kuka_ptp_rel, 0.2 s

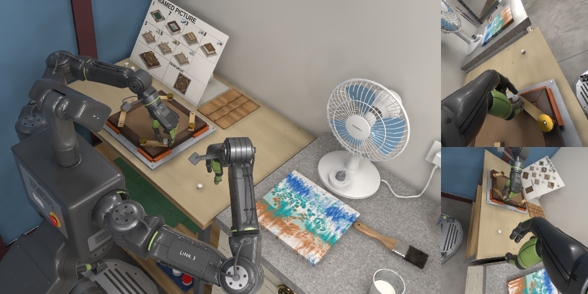R joints 101 76 -62 122 120 -84 -6, 331 -239 197, 0 0 -100, 49 87 0, 31, tips 15 24 124, 23 70 125, 6 70 125, -10 41 66, -21 39 59. L joints 93 47 -85 116 99 -58 -7, 408 67 60, 1 -1 -100, -27 96 -1, 9, tips 21 -32 123, 17 -67 126, 6 -45 65, -10 -41 58, -22 -40 53. Torso joints 269. Base. Camera -357 -825 1191, 55 46 -70, 70 -71 8

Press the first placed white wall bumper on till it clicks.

L: GRIP(19.7)
L: SET_thumb({thumb_x -4.6, thumb_y 4.4, thumb_z 0.3})
L: SET_index({index_x -0.2, index_y 1.5, index_z 0.7})
L: SET_middle({middle_x 0.0, middle_y 0.5, middle_z 4.2})
L: SET_little({little_x 0.1, little_y 0.3, little_z 2.8})
